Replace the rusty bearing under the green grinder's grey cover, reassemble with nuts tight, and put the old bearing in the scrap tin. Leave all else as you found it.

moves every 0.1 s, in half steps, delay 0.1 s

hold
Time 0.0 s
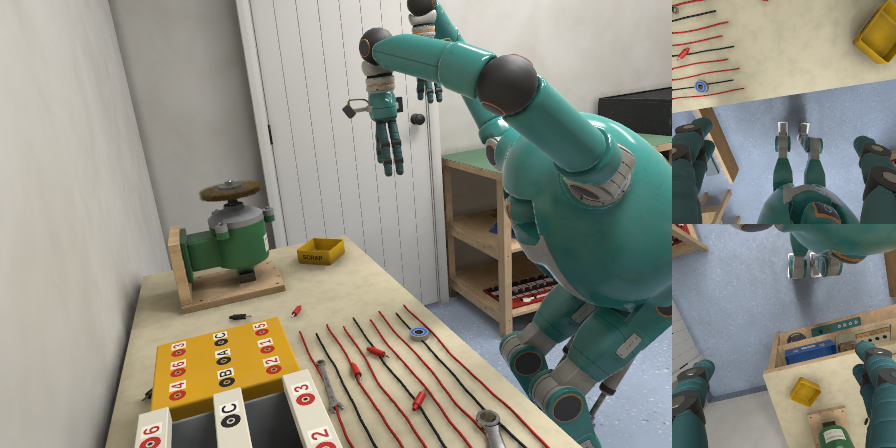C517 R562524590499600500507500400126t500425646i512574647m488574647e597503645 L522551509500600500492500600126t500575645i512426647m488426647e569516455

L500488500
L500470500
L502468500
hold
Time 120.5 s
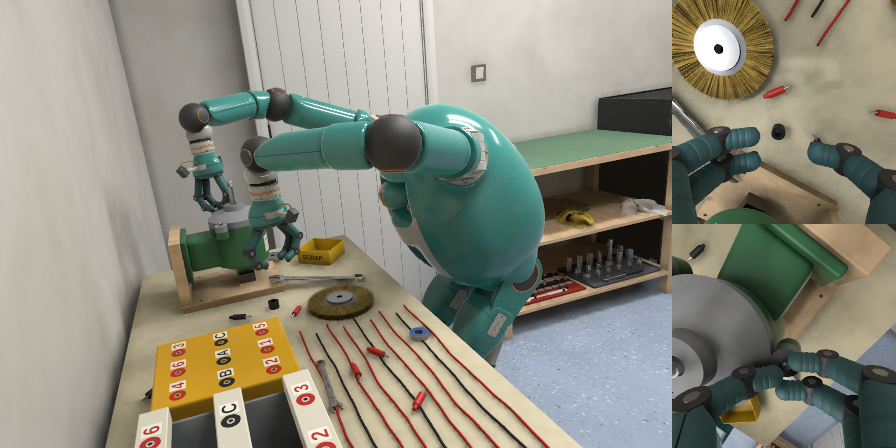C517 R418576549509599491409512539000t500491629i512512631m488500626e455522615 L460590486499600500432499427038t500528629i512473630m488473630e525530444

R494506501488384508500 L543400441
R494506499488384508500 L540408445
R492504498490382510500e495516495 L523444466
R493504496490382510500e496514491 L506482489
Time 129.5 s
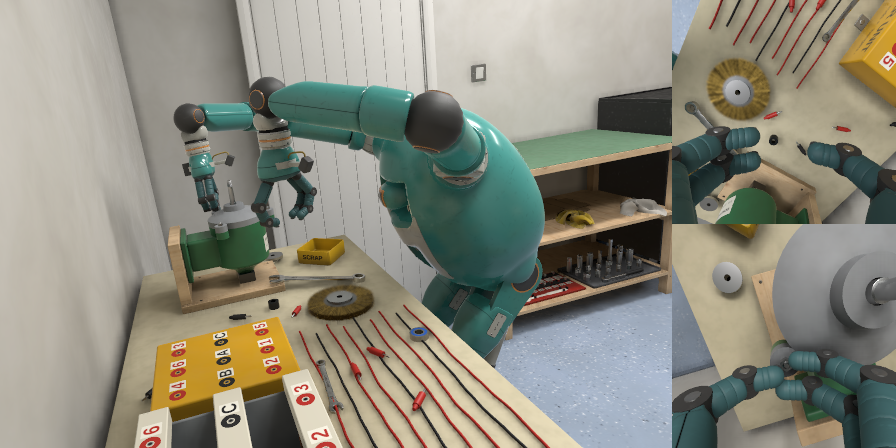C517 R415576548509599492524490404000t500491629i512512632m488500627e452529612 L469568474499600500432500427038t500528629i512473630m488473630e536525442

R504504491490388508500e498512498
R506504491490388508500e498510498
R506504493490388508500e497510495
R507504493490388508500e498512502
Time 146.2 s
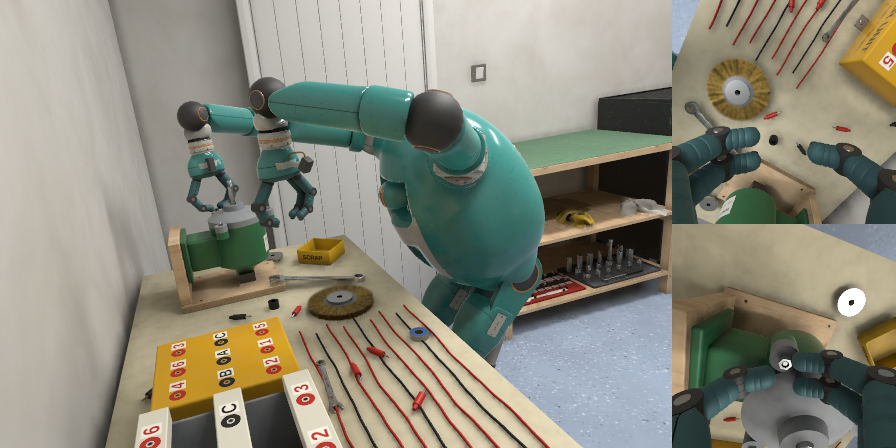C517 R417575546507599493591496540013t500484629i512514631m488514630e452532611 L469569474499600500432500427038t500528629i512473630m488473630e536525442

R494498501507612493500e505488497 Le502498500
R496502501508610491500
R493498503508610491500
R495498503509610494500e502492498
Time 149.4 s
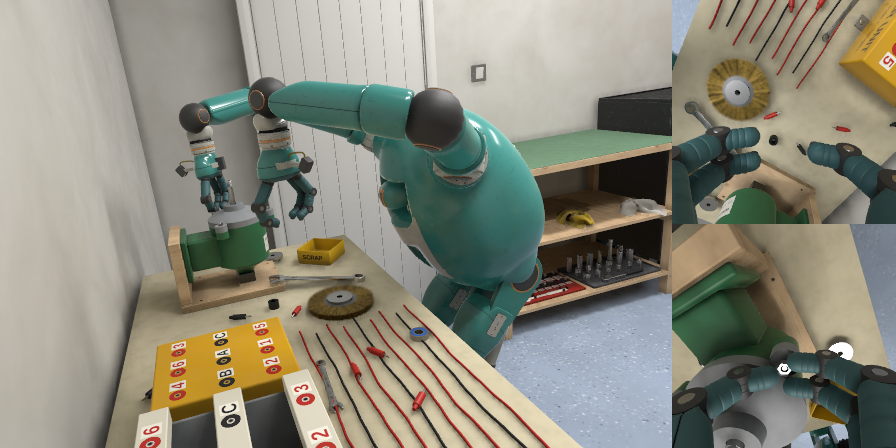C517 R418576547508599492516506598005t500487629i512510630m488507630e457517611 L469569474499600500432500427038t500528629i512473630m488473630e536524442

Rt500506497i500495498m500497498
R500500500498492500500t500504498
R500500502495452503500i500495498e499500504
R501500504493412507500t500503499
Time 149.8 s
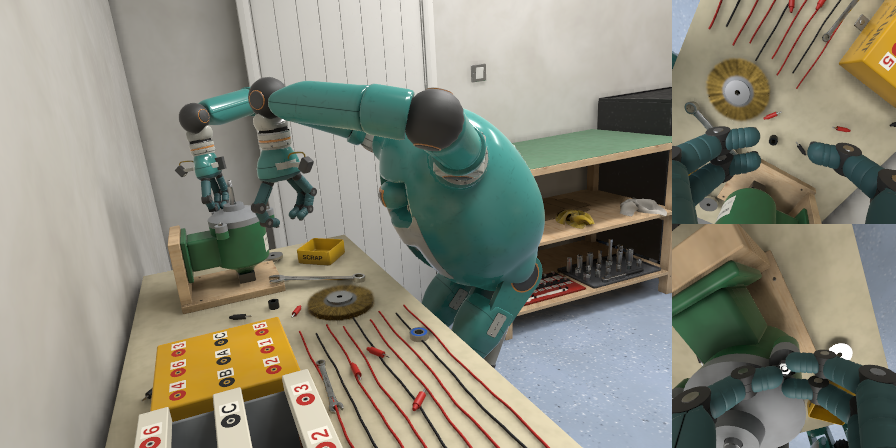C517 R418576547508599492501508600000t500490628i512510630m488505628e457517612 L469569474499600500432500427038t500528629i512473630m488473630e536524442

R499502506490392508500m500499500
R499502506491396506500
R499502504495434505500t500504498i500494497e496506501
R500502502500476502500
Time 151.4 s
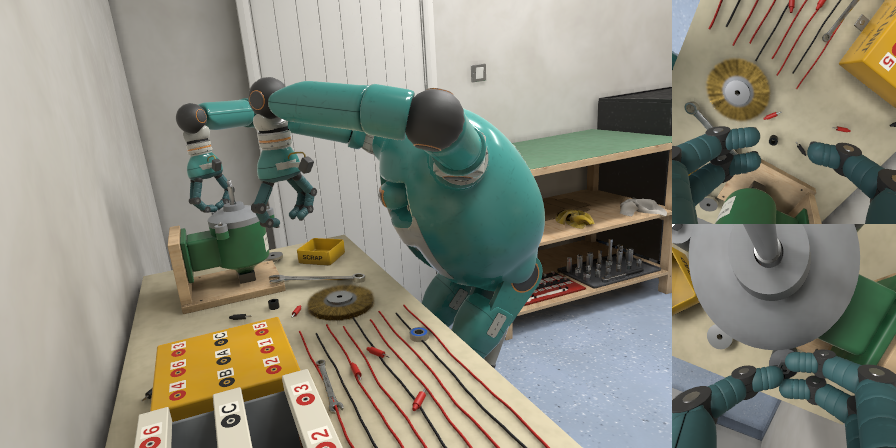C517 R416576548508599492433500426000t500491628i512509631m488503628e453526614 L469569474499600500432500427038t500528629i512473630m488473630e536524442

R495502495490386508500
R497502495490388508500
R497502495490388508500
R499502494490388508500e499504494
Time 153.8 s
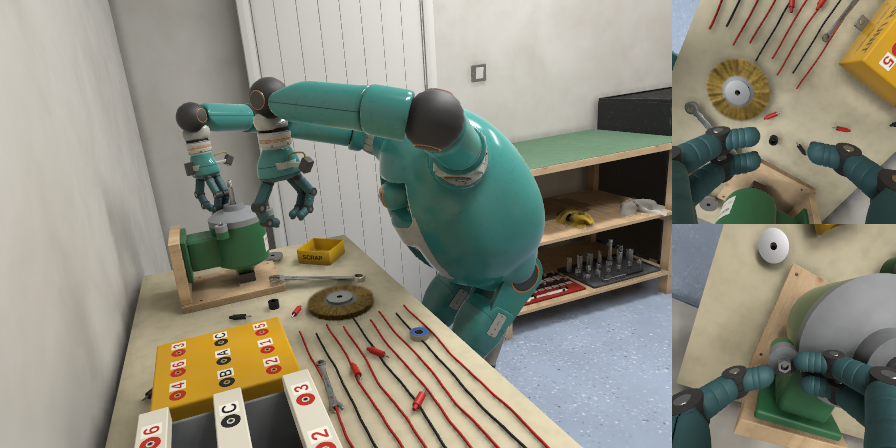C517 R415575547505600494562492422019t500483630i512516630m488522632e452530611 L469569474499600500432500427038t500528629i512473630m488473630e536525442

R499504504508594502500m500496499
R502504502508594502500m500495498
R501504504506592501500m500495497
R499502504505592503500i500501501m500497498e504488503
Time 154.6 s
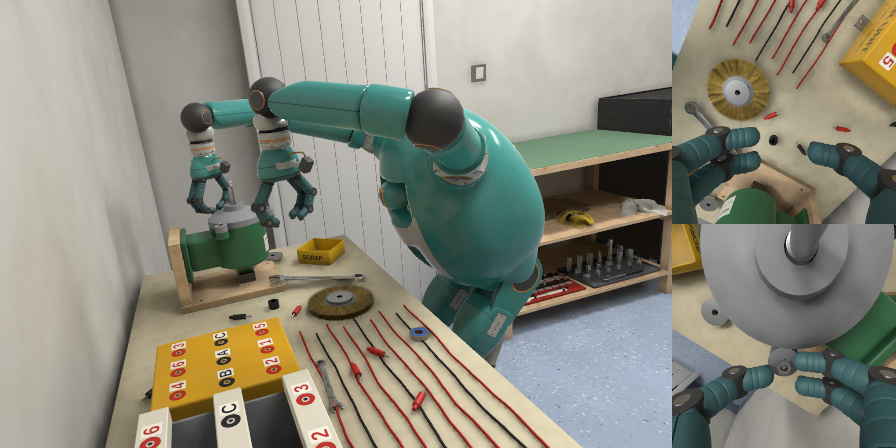C517 R415576549500600500436500423016t500483630i512516631m488516630e454525612 L469569474499600500432500427038t500528629i512473630m488473630e536524442

R500500500
R500500500500500500500
hold
R500502498500504500500
R500502498500508500500t500504500i500496500m500496500e504492499
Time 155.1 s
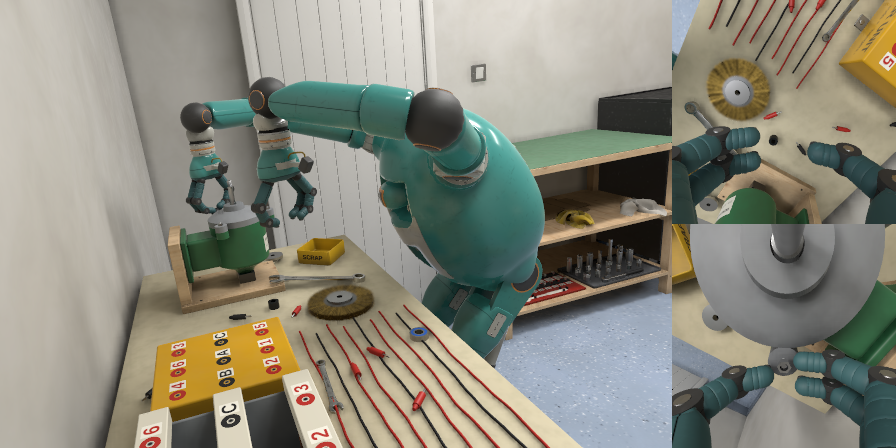C517 R415576549500600500435500424016t500483630i512516631m488516630e454525612 L469569474499600500432500427038t500528629i512473630m488473630e536524442

R500502500500506500500t500505500i500495500m500495500e504492501
Rt500499500i500495500
Ri500495500m500495500
Ri500495500m500495500
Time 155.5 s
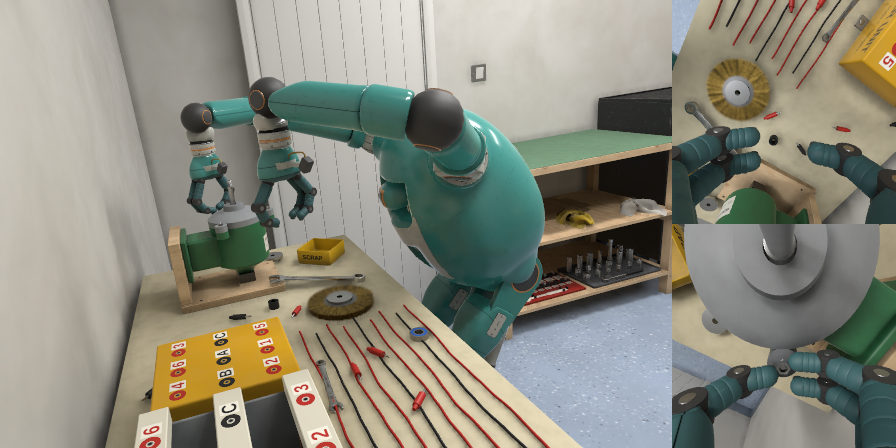C517 R416576548500600500433500426010t500485630i512511630m488512631e454524612 L469569474499600500432500427038t500528629i512473630m488473630e536525442

Ri500495500m500495500
Ri500501500m500495500
Rt500502500i500499500m500500499
Rt500504499i500498499m500499499
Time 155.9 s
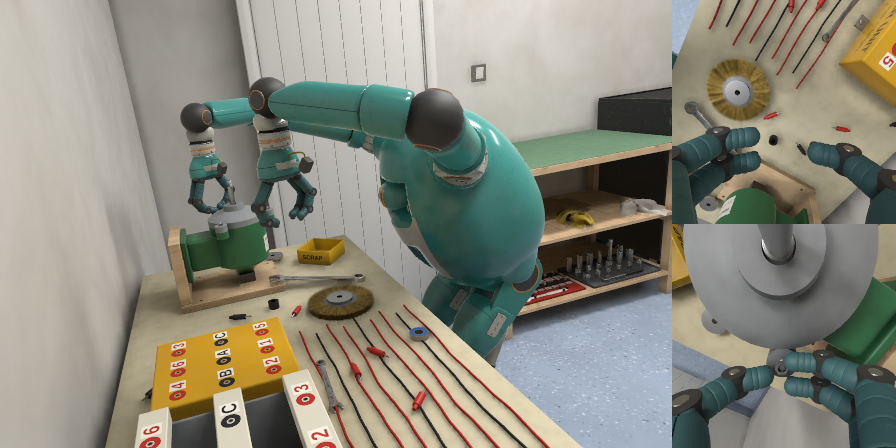C517 R415576548500600500433500426008t500483630i512509630m488506630e454524611 L469569474499600500432500427038t500528629i512473630m488473630e536525442

Rt500507497i500495498m500498498
R500502500500496500500t500507496i500494497m500497498
R500500500500476500500t500505497
R500500500500458500500t500504499i500494498m500497499
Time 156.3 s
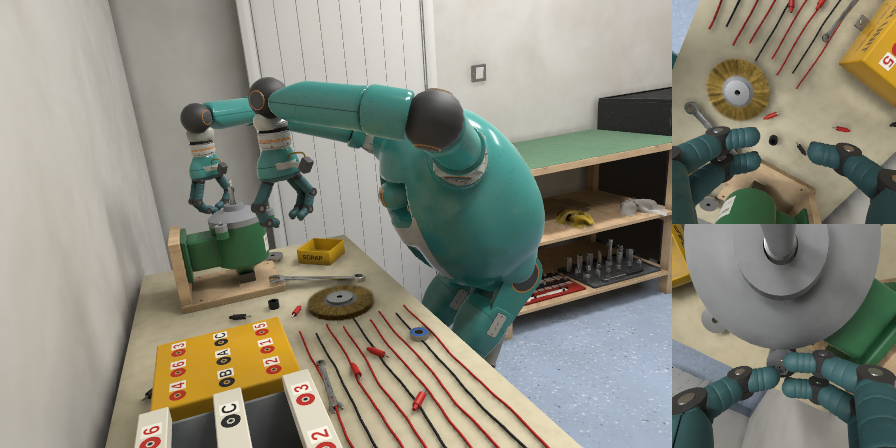C517 R415576548500600500435500424001t500488628i512508630m488505629e454524611 L469569474499600500432500427038t500528629i512473630m488473630e536525442

R498498500500468500500t500502500i500495498m500499500
Rt500501501i500495499m500500501
R500498500i500496498m500501501
R500496500t500501500
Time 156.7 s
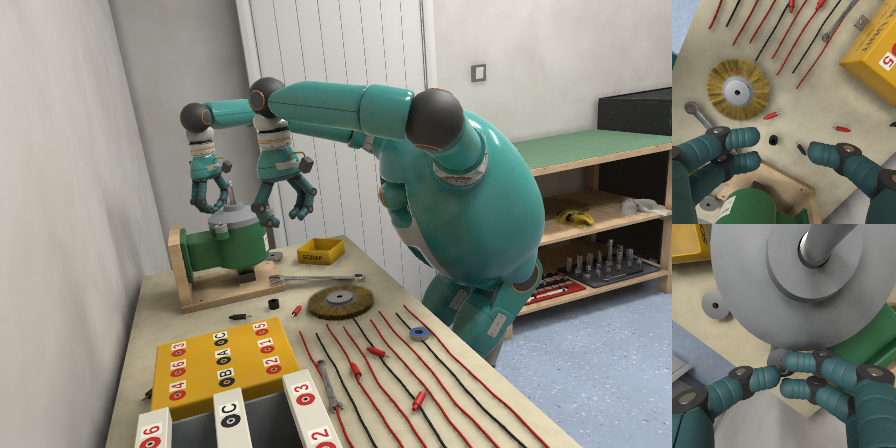C517 R415576548500600500450500413001t500488629i512508631m488504629e454525611 L469569474499600500432500427038t500528629i512473630m488473630e536525442

Rt500501499
R500496502
R500496502
R500496500
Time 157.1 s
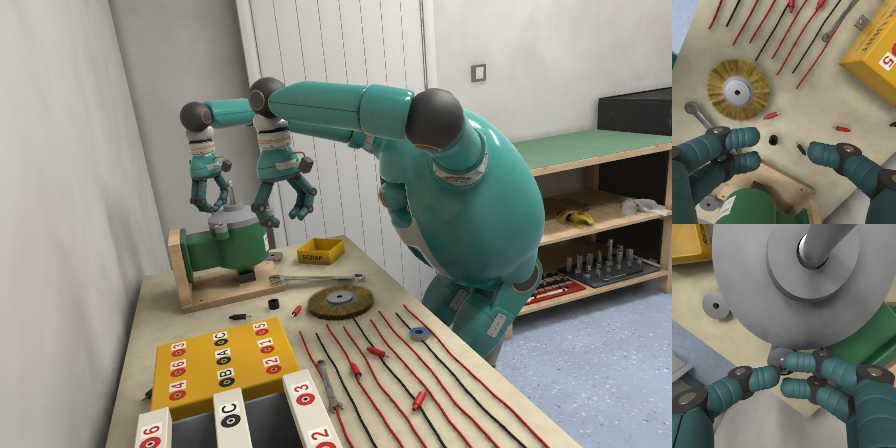C517 R415575548500600500450500413001t500488629i512508631m488504629e454525611 L469569474499600500432500427038t500528629i512473630m488473630e536525442

R500492500
R500486500
R500482500
R502484498
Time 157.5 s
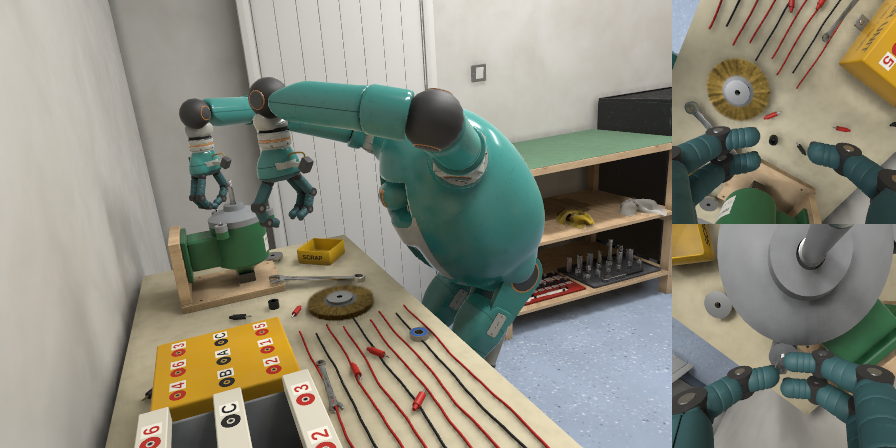C517 R415573548500600500450500413001t500488629i512508630m488504629e454524611 L469569474499600500432500427038t500528629i512473630m488473630e536525442

hold
R500498500
hold
hold
R484486519 L490482508498532500500t500494500i500504500m500504500
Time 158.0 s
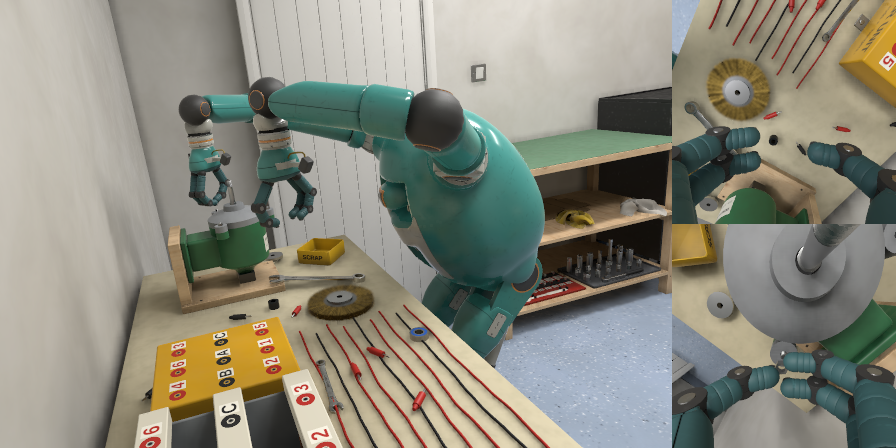C517 R415572548500600500450500413001t500488629i512508630m488504629e455523611 L469569474499600500432500427038t500528629i512473630m488473630e536525442

R467476540 L479466520498564500500t500493500i500512500m500511500
R464504554 L469474530496584499500
R472544557e488516549 L466494534496594499500i500505500m500505500
R482570556e486522556 L464504535496600499500i500504500m500504500
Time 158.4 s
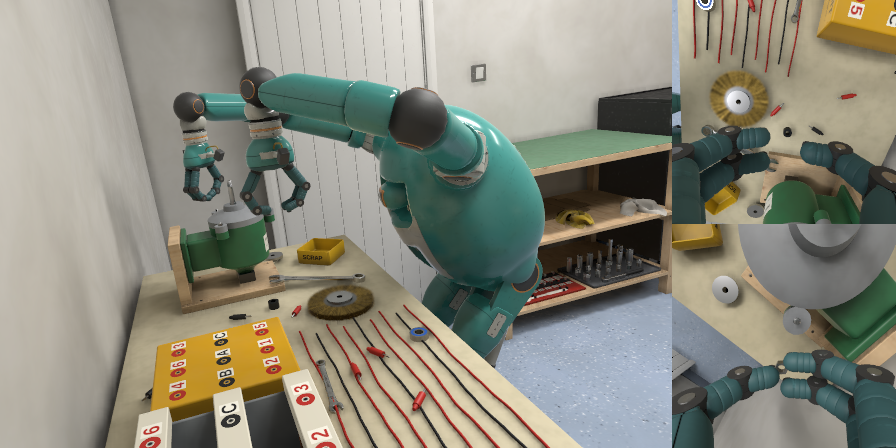C517 R409573559500600500450500413001t500488629i512508630m488504629e453525617 L463564479500600498403499477021t500521629i512483630m488483630e527524446

R494578548e488526557 L464504535498600502500t500499500m500502500
R510584543e490528557 L464504535498600502500t500498500
R522584539 L464502535497600504500t500496500i500501500
R536584532 L466502536497602504500t500497498i500503499m500503499
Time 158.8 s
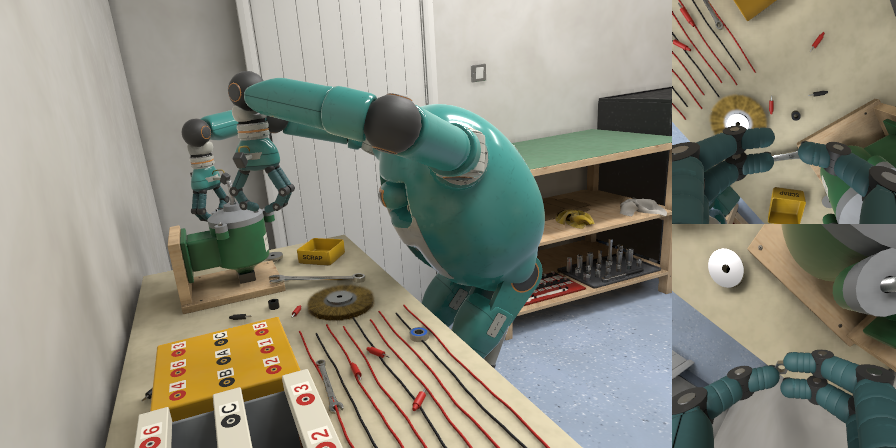C517 R409588567500600500450500413001t500488629i512508630m488504629e451529627 L456565486498600498409499541018t500520630i512484630m488484630e521525449

R544582523 L466506536497600504500t500497500i500500501m500500501
R549578518 L464504535499600504500t500497498i500502499m500502499
R549578518e500520531 L464504533501600504500t500499501i500499501m500499501e471508521
R538584514e498524518 L464504533501600504500i500499500m500499500e471508523
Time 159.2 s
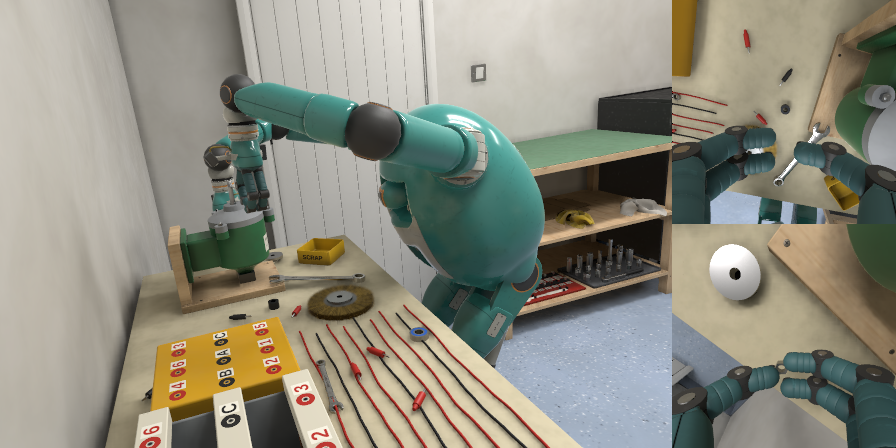C517 R419606572500600500450500414001t500488629i512508630m488504629e451535637 L449566494494600500462498592013t500516628i512486630m488486630e513528454

R523584507e495532505 L464502535501602504500e468508526
R510552502 L464504535502600502500
R502516500 L462502535501600504500
L464504533502600502500
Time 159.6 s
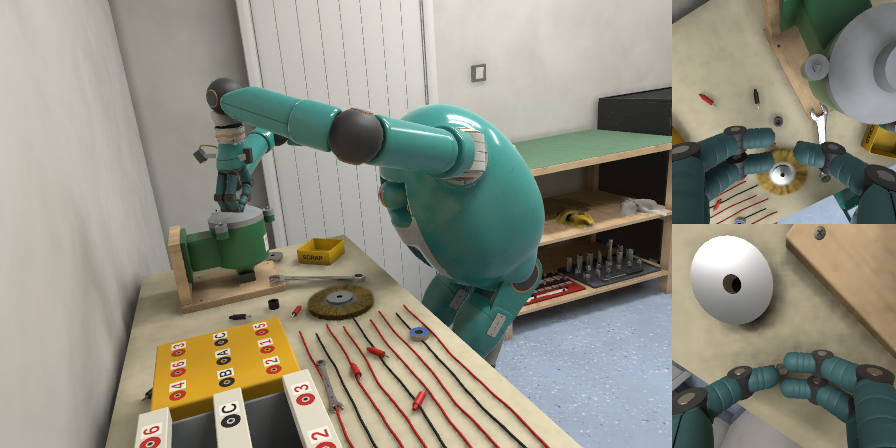C517 R423620574500600500450500414002t500487629i512508630m488504629e450541640 L439566503494600507544496590015t500517630i512485631m488485631e504530461

R500500500 L464504533504602503500
L462504535504602503500
L462506535504598503500
L461518539502580500500
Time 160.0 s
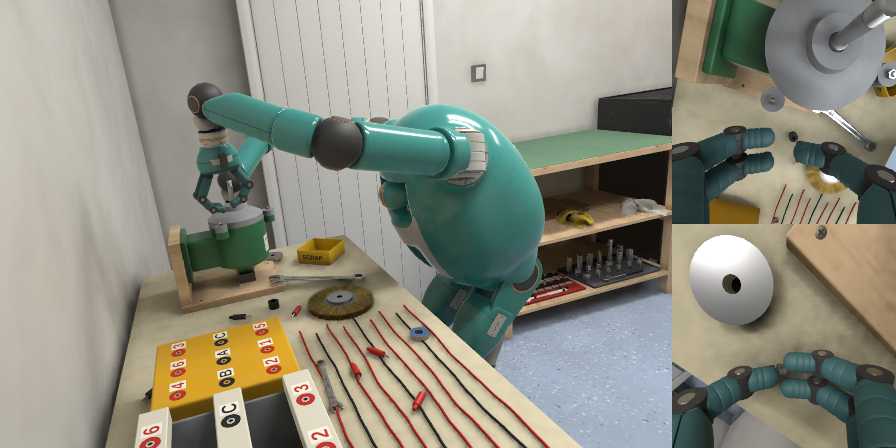C517 R423620574500600500450500414002t500487629i512508630m488504629e450541640 L433567509499599512590496543015t500517630i512485631m488485631e498533469

L464530537502556500500
L477522524502530500500
L491508506
hold
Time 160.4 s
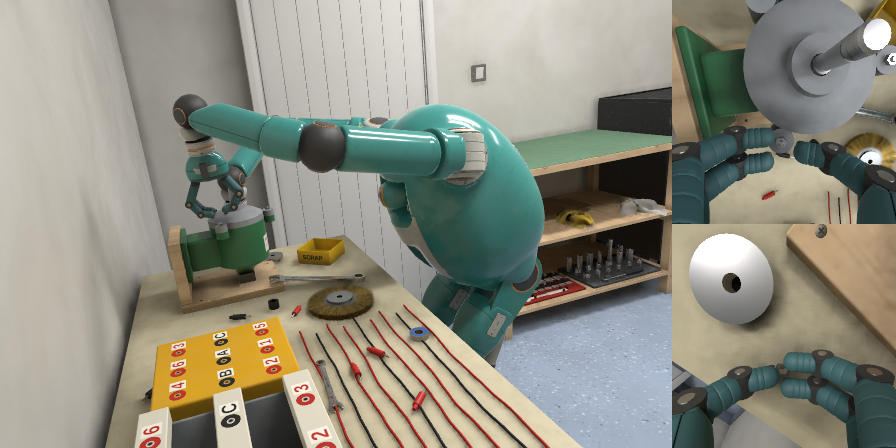C517 R423620574500600500450500414002t500487629i512508630m488504629e450541640 L426572516504599513599495509015t500517630i512485631m488485631e490535480

hold
R500506500
R502514500
R502516500
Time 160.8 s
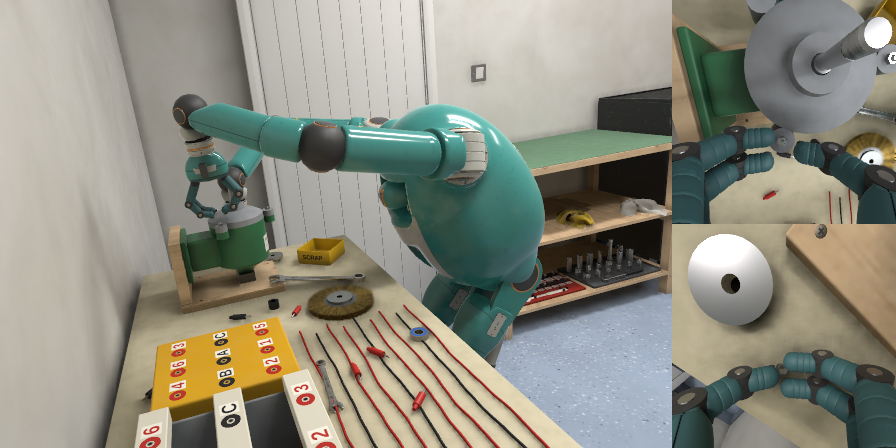C517 R423622574500600500450500414002t500487629i512508630m488504629e450541639 L426572516504599513599495510015t500517630i512485631m488485631e490535480

R500512500
hold
Rt500504499i500496500m500499500
hold
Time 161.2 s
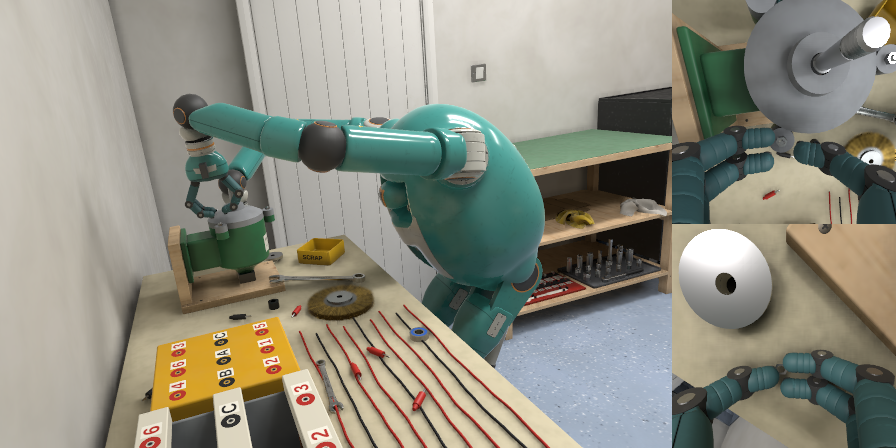C517 R423623574500600500450500414001t500487629i512507630m488504629e450542639 L427571515503599513599495510015t500517630i512485631m488485631e490535480

Rt500505498i500495499m500498500 L500500500
Rt500503498i500496499 L500502500500502500500
Rt500501499i500499500m500500499 L500510500500512502500t500499500i500501500m500501500
Rt500499500i500501500m500502500 L500518502499524504500
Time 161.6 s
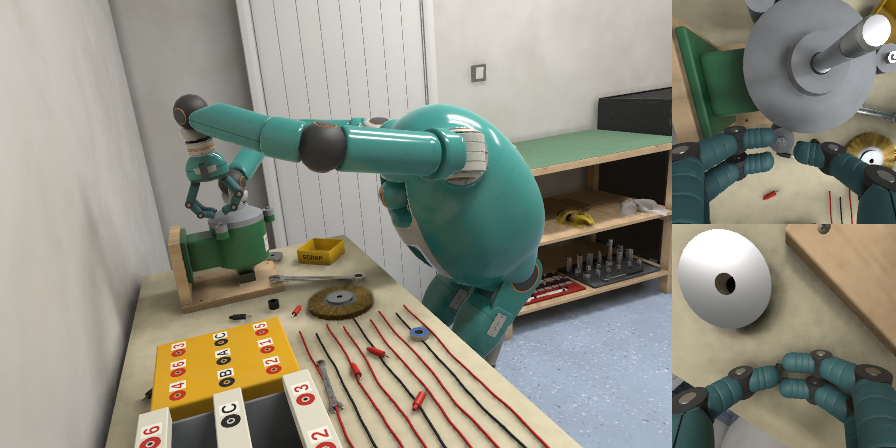C517 R423623574500600500450500414000t500488629i512507630m488503629e450542639 L427572515503599512600496506015t500516630i512485631m488485631e491535479

Rt500497500i500503500m500504500 L500518502501528504500
Rt500496500i500504500m500505501 L500516500501530504500
Rt500495500i500505500m500506500 L500516498501530504500
Rt500493501i500509501m500510501 L502516500501528504500t500496500i500504500m500504500
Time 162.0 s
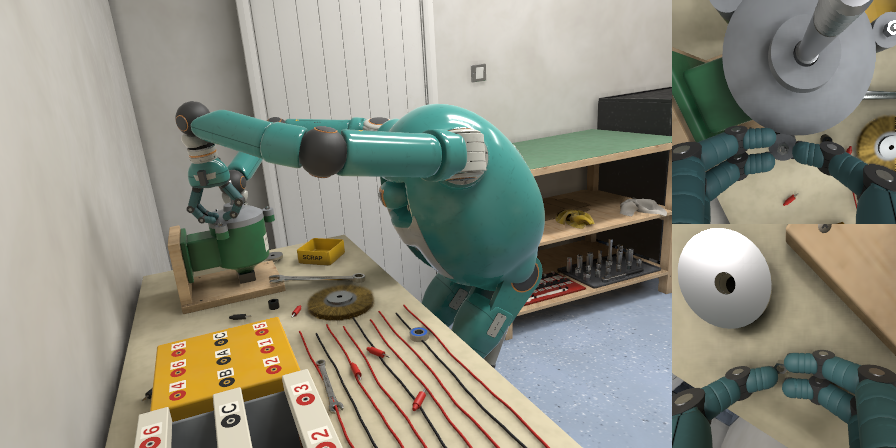C517 R423623574500600500450500414006t500485628i512509629m488507629e450542639 L427576516503599512599499484013t500516629i512485631m488485630e491538478

Rt500493502i500510502m500510502 L502510500500516502500t500495500i500505500m500505500
Rt500493502i500510502 L500504500500506500500i500505500m500505500
Rm500505502 Lt500496500i500505500m500505500
Rt500496502i500505502m500504502 Lt500496500i500504500m500499500
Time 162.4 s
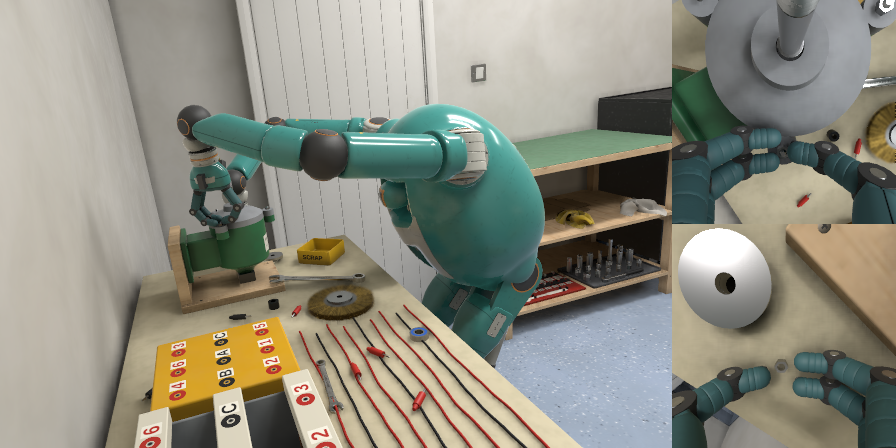C517 R423623574500600500450500414020t500479629i512518630m488515630e450542639 L427577515503599512597500476004t500511630i512491630m488489631e491539478

Lt500501500i500504501m500499500
Rt500502501i500501501 Lt500499499i500501500m500502499
Rt500505500i500499500m500499500 Lt500496496i500503498m500507497
Rt500509497i500496498m500495498 Lt500497498i500501499m500505499
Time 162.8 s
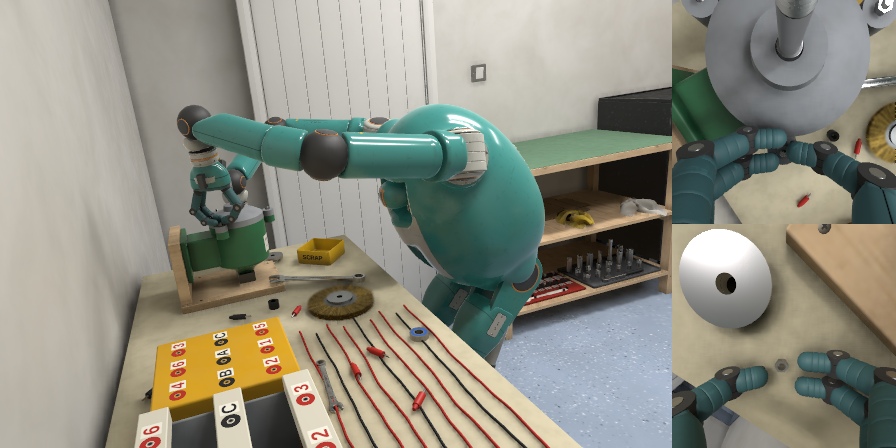C517 R423622574500600500450500414022t500479629i512519630m488516630e450542639 L427577515503599512597500476002t500511629i512494630m488489631e491539478

R500500500t500512494i500492496m500492496
R502492502t500510495i500492497m500492497 Lt500496498
R500484500t500496503i500501502m500504502 Li500501499m500505498
R500476502 Lt500495497m500506498
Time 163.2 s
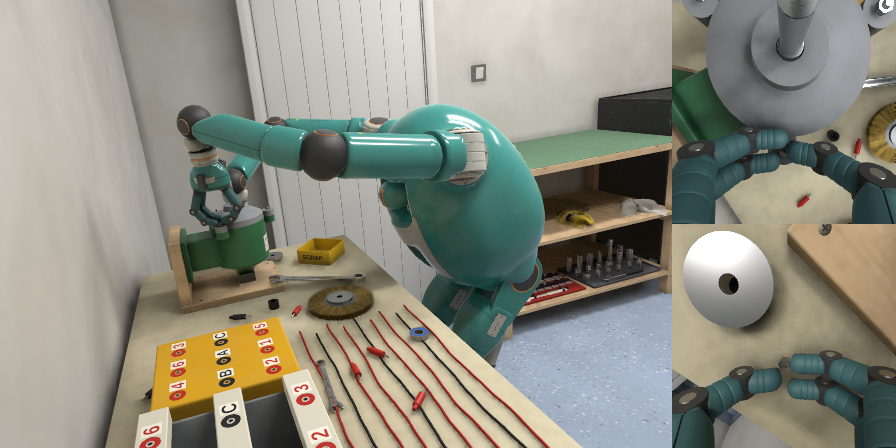C517 R424621574500600500450500414003t500490624i512512627m488509627e450542640 L427577516503599512597500476001t500511629i512495629m488489631e491539478

R501448513
R506416528 Lt500494496i500502499m500507497
R511404543t500499500e525448548
R513406554e529450555 L500502500500492500500t500493495i500502499e500494498
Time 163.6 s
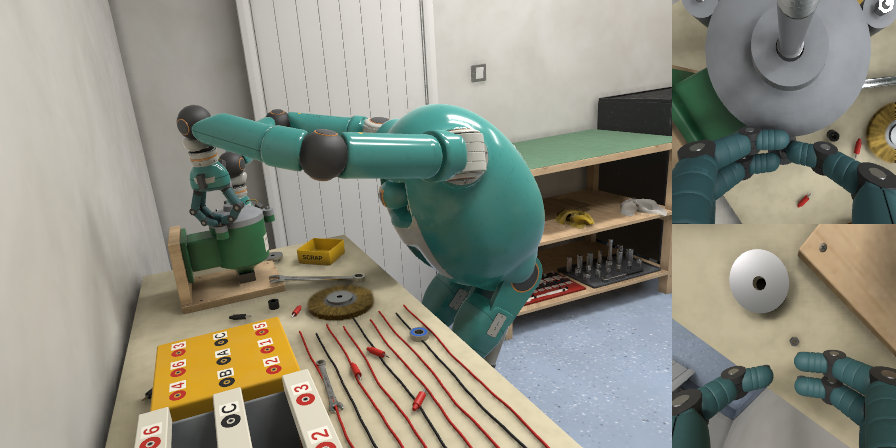C517 R425608578500600500450500414017t500482630i512517630m488516630e452537644 L427577516503599512597500476001t500511629i512496628m488489631e491539478

R514410558e533458558 L498502502499454494500t500492495i500502499m500508496
R514408558 L496502501497414487500
R516412559 L494504501497394485500t500491495m500510496
R514408558 L494504499497390485500
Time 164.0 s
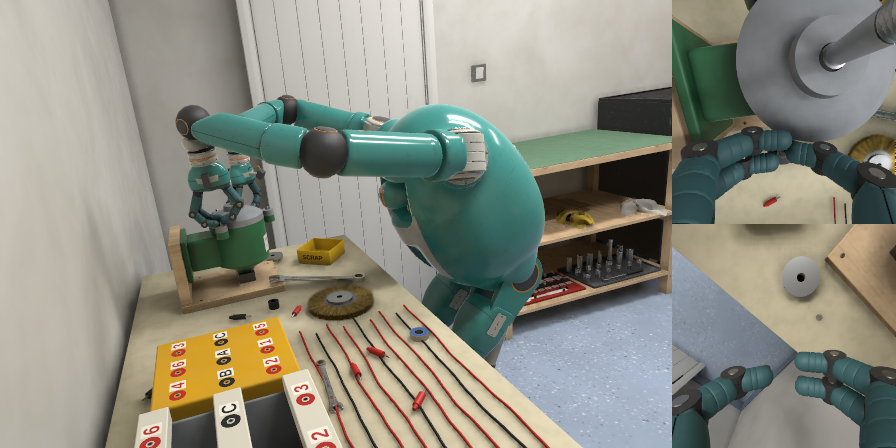C517 R428585592499600500450499414017t500482629i512517630m488516631e461525659 L426577516503599512595493529000t500510629i512498627m488489631e491537479

R514410560 L494504499497390487500t500490494i500502499m500511495
R513416556 L495504497497390485500
R507448534 L495504497497390485500t500489493i500503499m500512495
R502482511 L495504495495390485500
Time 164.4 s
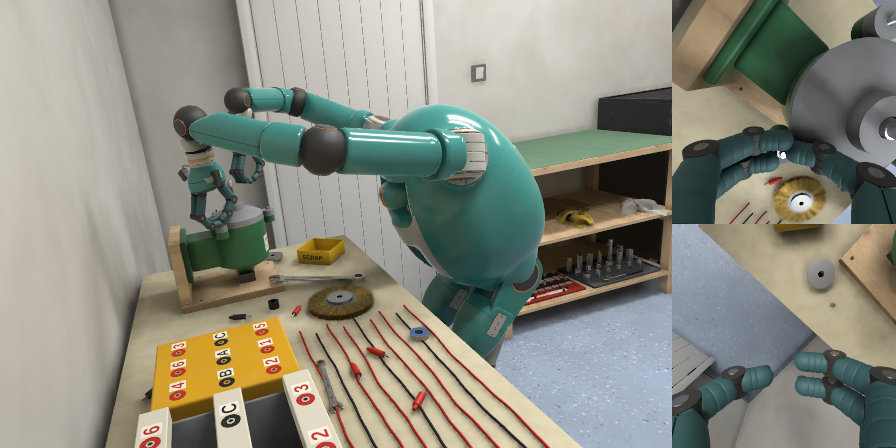C517 R431569603500600500450499413017t500482629i512517630m488516631e467522667 L425577515504599512543487589000t500510630i512499627m488489631e490536479

L497504495497388485500t500488492i500503499m500513494
L499506494497388485500i500504498m500514493
L499506494497390485500t500487491m500515493
L501506494495390485500
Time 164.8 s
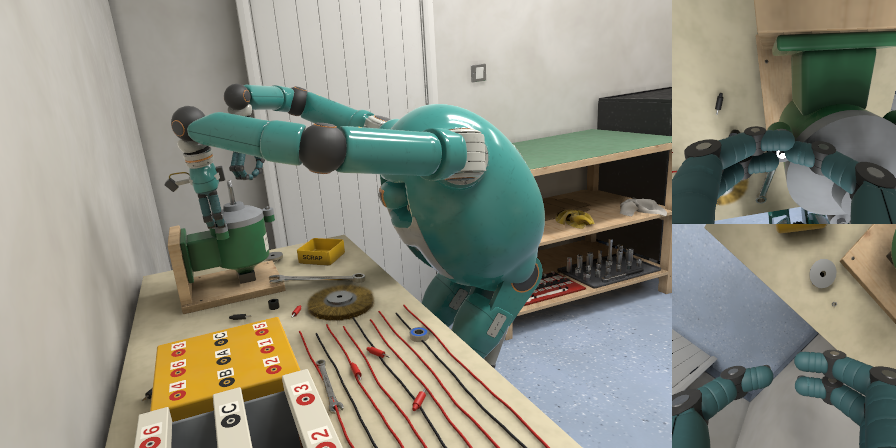C517 R431569603500600500450500413017t500482629i512517630m488516631e467521667 L425577514504599513463489592000t500509630i512500627m488488631e491535479

L501504494495390487500
L503506495497390485500
L505506495497390485500e506490489
L507504497495390485500
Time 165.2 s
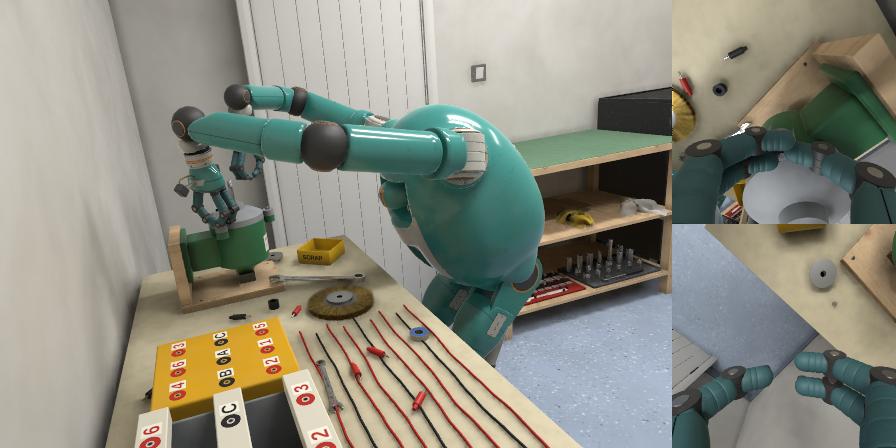C517 R431569603500600500450500413017t500482629i512517630m488516631e467521667 L425577513503599514411497545000t500509630i512500627m488488632e491535478

L507504497495390485500
L506504499497390485500
L508504502497390485500t500488492m500516491
L507504504495390485500
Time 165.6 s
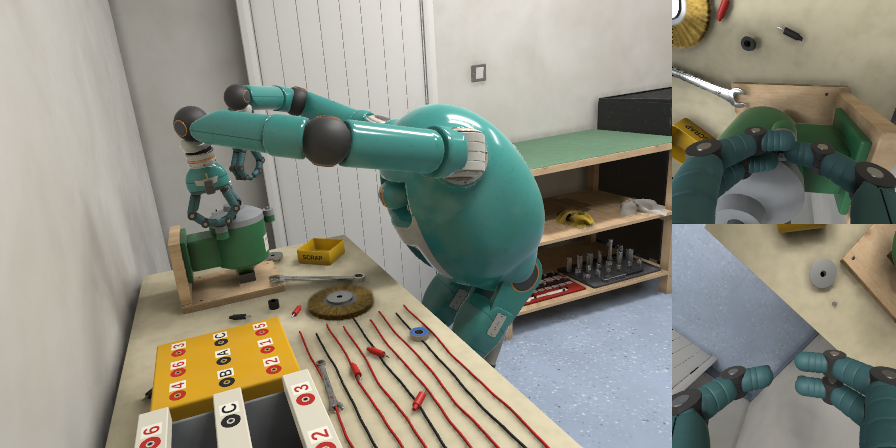C517 R431569603500600500450500413017t500482629i512517630m488516631e467521667 L426577513503599514407507465000t500509629i512500627m488488632e493532477

L507504506495390485500
L507504506497390485500
L505504507497390485500
L504504509497392485500
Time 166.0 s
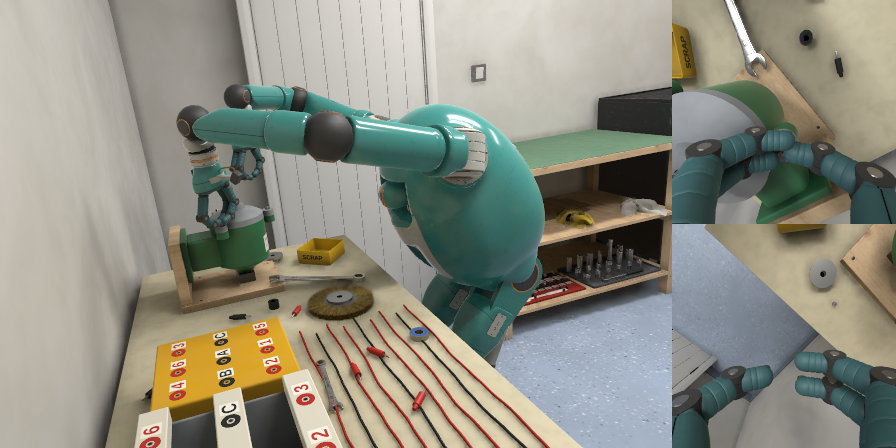C517 R431569603500600500450500413017t500482629i512517630m488516631e467521667 L427577513502599513463513408000t500509629i512500627m488488633e494530476

L502504509495392485500e505480507
L500504510495390485500e502482511
L500504510497390485500t500489493m500517490e498486510
L498506510499398485500t500491495i500502499m500513493
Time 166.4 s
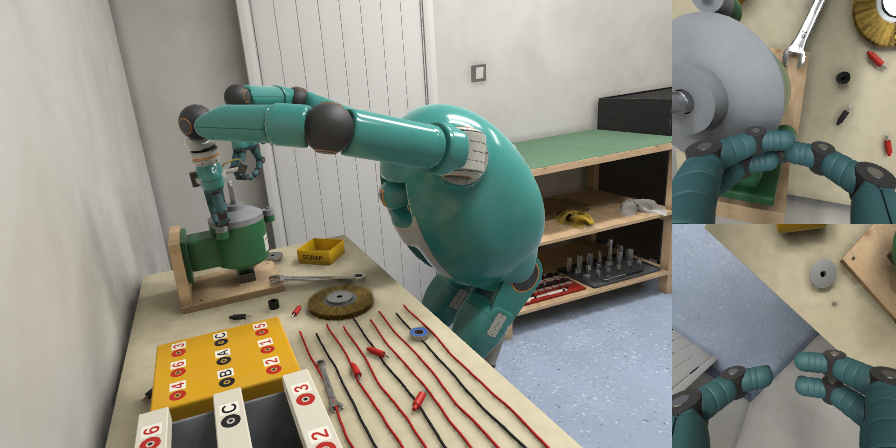C517 R431569603500600500450500413017t500482629i512517630m488516631e467521667 L428577514502599512552509415000t500509629i512500627m488488632e495526477

L498506508498436489500t500497499i500501500m500505498
L499506504499476496500t500501500i500499500m500499500
L499506504t500502500i500498500m500498500
Lt500503500i500496500m500496501
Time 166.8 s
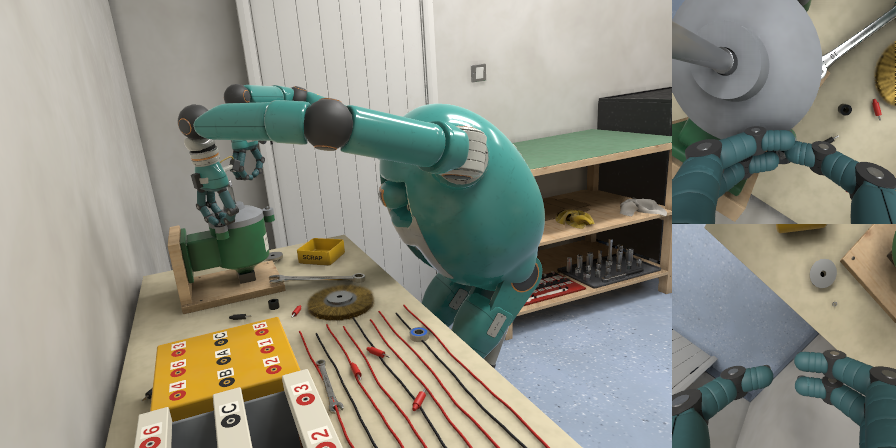C517 R431569603500600500450500413017t500482629i512517630m488516631e467521667 L428577515503599512574506433000t500510630i512499627m488489631e494525478

Lt500504500i500495500m500494501
Lt500506500i500489502m500493501
Lt500504499i500490502m500493500
Lt500503500i500491503
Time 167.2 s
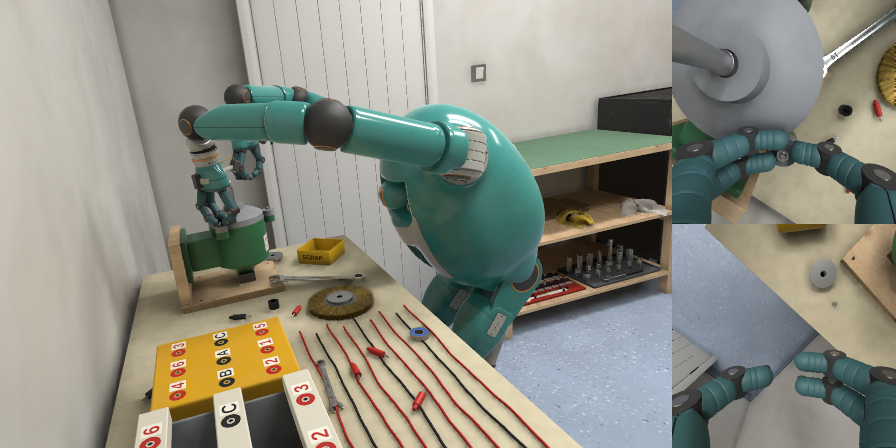C517 R431569603500600500450500413017t500482629i512517630m488516631e467521667 L428577515503599512574506433010t500515629i512492628m488484631e494525478

Lt500501500i500493503m500496500
Li500493504m500499500
Li500492504m500503500
Lt500499500i500492504m500505500
Li500491505
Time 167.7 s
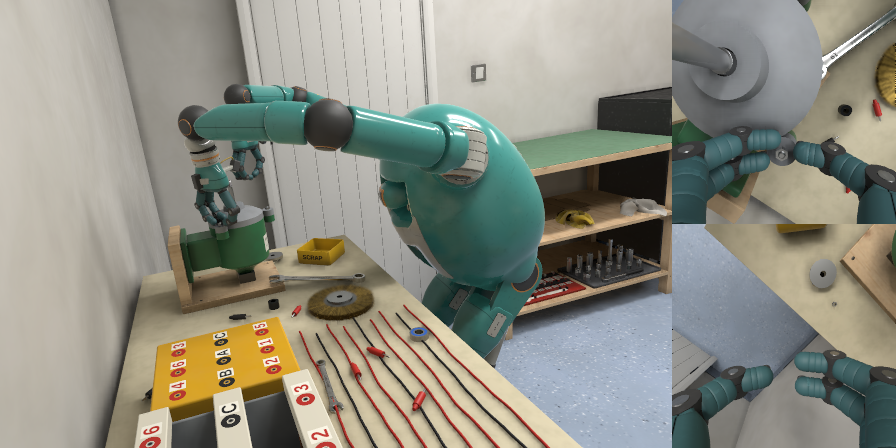C517 R431569603500600500450500413017t500482629i512517630m488516631e467521667 L428577515503599513574506433014t500516629i512489628m488481631e494525478

hold
Li500491505
Li500491505
Li500491506
Li500491506
Li500491506
Li500491506
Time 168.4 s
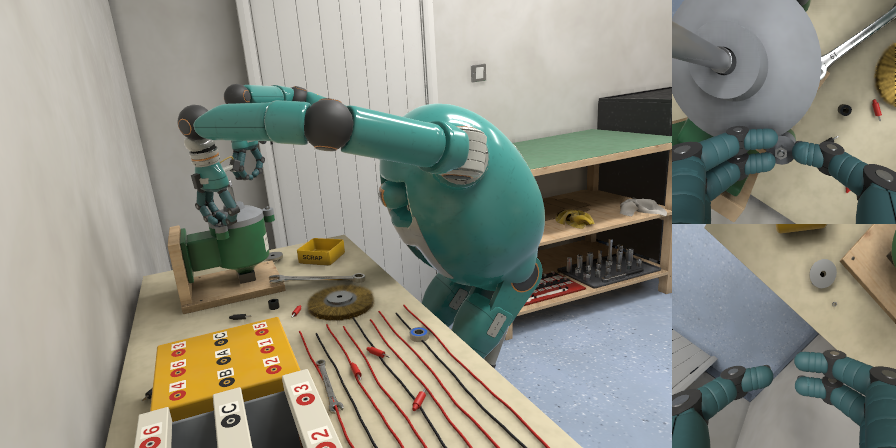C517 R431569603500600500450500413017t500482629i512517630m488516631e467521667 L428577515503599513574507433012t500515629i512487630m488486631e495525478

L499504504500508502500i500490506
L500504502501548506500
L500502500501592513500
L502502500501612515500
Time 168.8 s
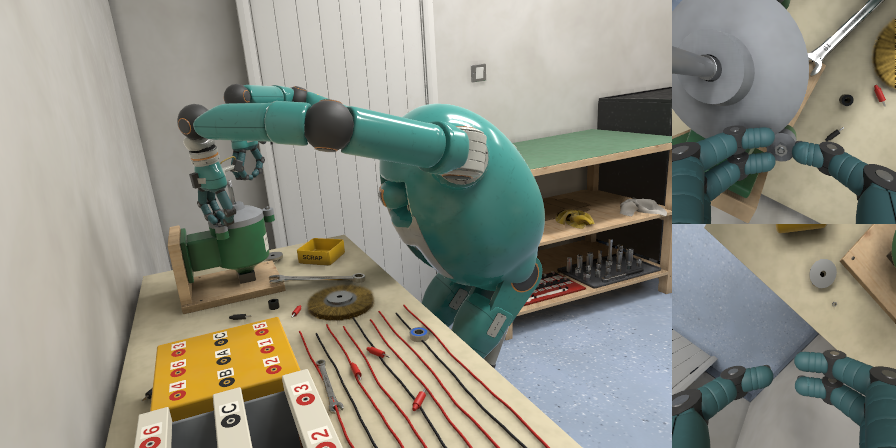C517 R431569603500600500450500413017t500482629i512517630m488516631e467521667 L427576514502599513557510418014t500515629i512483631m488486631e495526477

L504504499501616515500i500494504
L502506498503618515500i500496503
L499506496503618515500i500497502
L497504495503618515500i500499501
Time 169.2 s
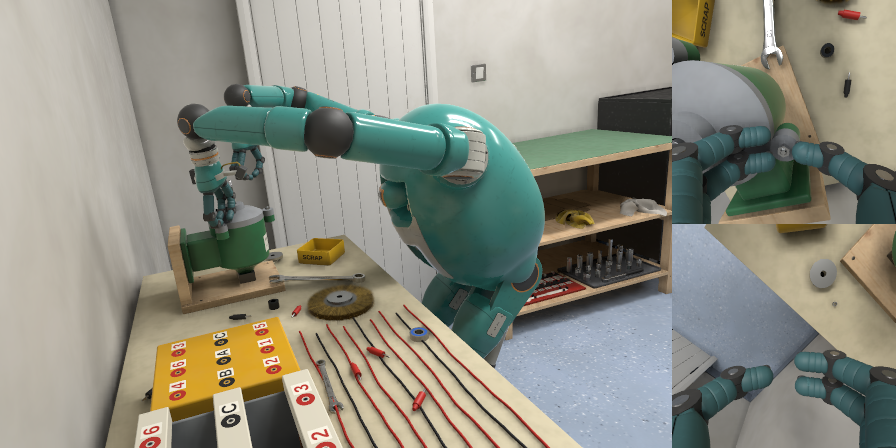C517 R431569603500600500450500413017t500482629i512517630m488516631e467521667 L428577513503599513464514408015t500515629i512480634m488486631e494529476

L495500497503618517500i500501500
L495500497503616515500i500505497
L495500497503614515500i500506497
L494500499503614515500i500505497
